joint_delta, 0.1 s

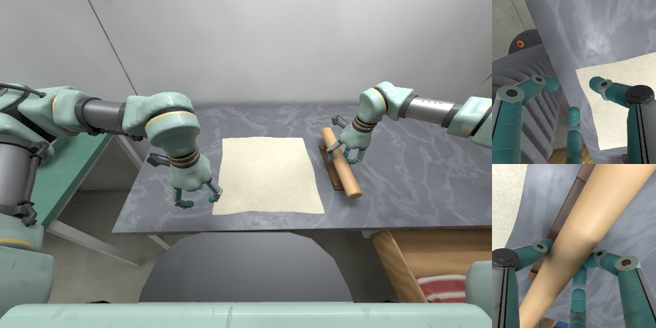R joints 97 52 -110 88 -112 90 -81, 534 -358 907, 1 0 -100, -1 -100 0, 29, tips 0 -36 147, 8 14 141, -8 14 141. L joints 94 34 -87 136 -121 112 79, 337 120 986, 0 0 -100, 97 25 0, 46, tips 0 31 147, 27 -15 146, -27 -16 146. Torso joints 368. Base. Head 0 50. Camera 104 -2 1397, 64 0 -77, 0 -100 0

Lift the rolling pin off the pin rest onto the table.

R537495505522501543538485t500531488i496481493m504481493 L498497498498497499502501t500500500i500500500m500500500 B500500500
